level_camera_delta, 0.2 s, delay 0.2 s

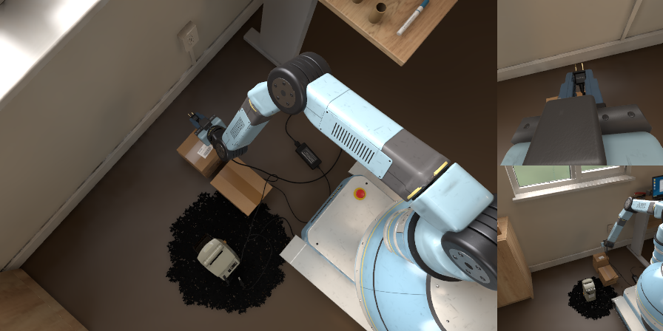R -153 1445 370, -57 61 55, 70 0 72, 20. Camera 1764, 2 99 14, 100 -2 0

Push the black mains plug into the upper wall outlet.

R529463589500497501480
